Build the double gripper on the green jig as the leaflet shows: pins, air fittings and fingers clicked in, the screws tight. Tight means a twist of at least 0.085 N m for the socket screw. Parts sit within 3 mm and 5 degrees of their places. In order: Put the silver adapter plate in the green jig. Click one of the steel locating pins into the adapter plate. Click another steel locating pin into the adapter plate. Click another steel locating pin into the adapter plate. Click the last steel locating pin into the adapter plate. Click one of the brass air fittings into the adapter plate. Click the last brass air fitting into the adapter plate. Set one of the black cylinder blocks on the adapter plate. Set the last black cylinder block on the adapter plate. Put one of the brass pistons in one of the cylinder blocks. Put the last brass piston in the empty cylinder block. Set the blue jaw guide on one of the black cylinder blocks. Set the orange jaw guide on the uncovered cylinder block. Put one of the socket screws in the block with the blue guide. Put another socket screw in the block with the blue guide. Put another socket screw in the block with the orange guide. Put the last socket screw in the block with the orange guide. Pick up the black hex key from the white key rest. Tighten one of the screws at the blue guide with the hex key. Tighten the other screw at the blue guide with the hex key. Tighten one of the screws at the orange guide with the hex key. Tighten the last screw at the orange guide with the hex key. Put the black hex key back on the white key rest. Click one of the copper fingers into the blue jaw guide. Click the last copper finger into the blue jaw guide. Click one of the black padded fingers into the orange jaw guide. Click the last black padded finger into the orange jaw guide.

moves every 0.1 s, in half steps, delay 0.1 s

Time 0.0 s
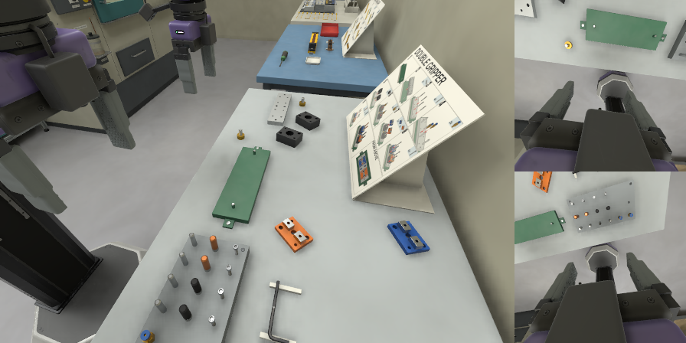C543 R453547301500600500471500404094e370488287 L466559392500600500471500404094e389474405

hold
R491506496
R476518490
R454534480
R432552471
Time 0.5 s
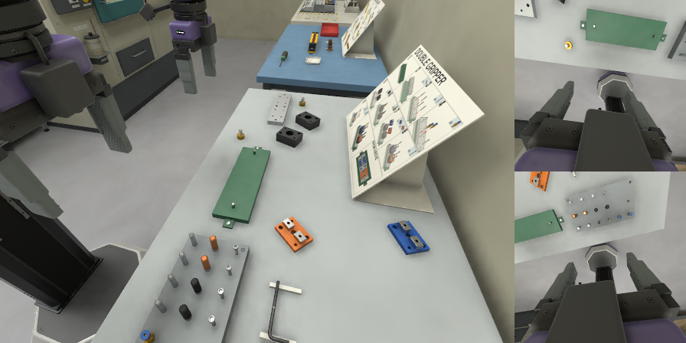C543 R451549300500600500471500404094e369487287 L467560392500600500471500404094e389474405

R416562462
R406570460
R404572460
R404572460
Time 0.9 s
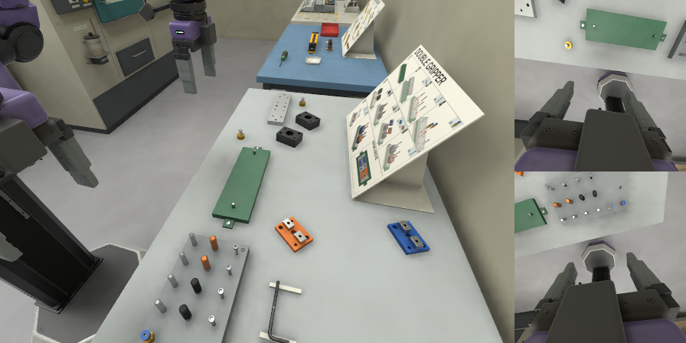C543 R437559294501600500471500404094e360479281 L466559392500600500471500404094e389474405

R406572460
R405572458
R404572460e458488466
R406572460e461492467
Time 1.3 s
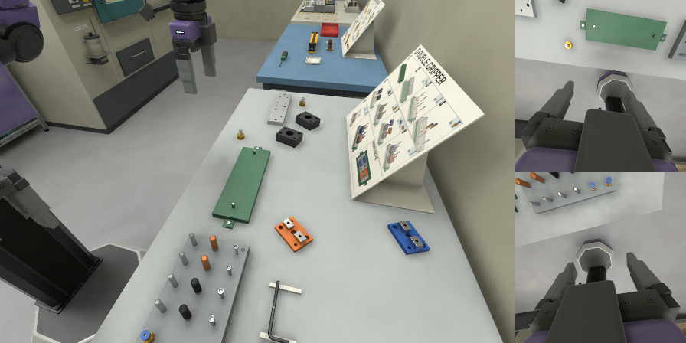C543 R419574286501600500471500404094e349474274 L466559392500600500471500404094e389474405

R413566463e468494472
R423558467e474496479
R439544475e480498486
R457532483
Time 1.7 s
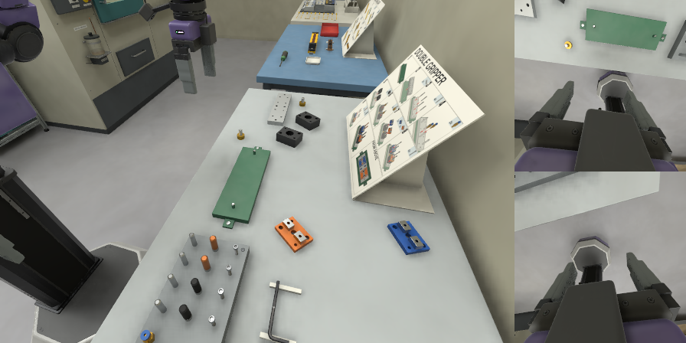C543 R406584280501600500471501404094e343474269 L466559392500600500471500404094e389474405

R474520490
hold
hold
hold
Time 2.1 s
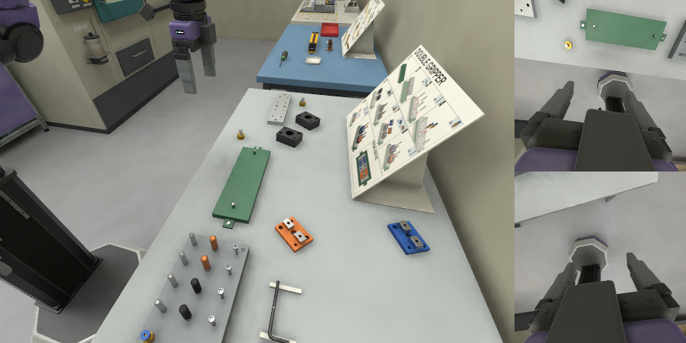C543 R402587279500600500471500404094e342474269 L466559392500600500471500404094e389474405

hold
B500500503
B500500512
B500500524
L499500504 B500500536
